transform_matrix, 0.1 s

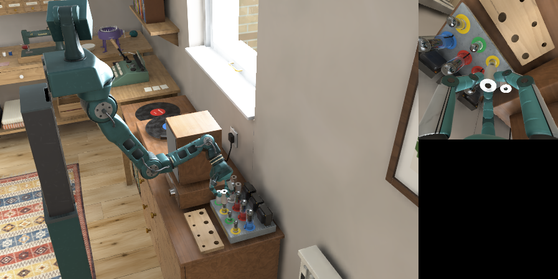R 552 -29 136, 11 -6 -99, -30 95 -9, 22, tips 0 -18 151, 18 10 151, -17 10 151. Base. Camera -38 -1359 1295, 31 79 -52, 92 -38 -2
matrix: -0.947 -0.302 0.110 0.552 -0.310 0.949 -0.061 -0.029 -0.086 -0.092 -0.992 0.136; gripper: 0.022; thumb: 0.000 -0.018 0.151; index: 0.018 0.010 0.151; middle: -0.017 0.010 0.151
base: 0.000 0.000 0.000

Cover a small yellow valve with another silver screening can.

matrix: -0.947 -0.302 0.109 0.552 -0.309 0.949 -0.061 -0.029 -0.085 -0.092 -0.992 0.114; gripper: 0.007; thumb: 0.000 0.005 0.137; index: -0.016 -0.006 0.126; middle: 0.018 -0.008 0.124
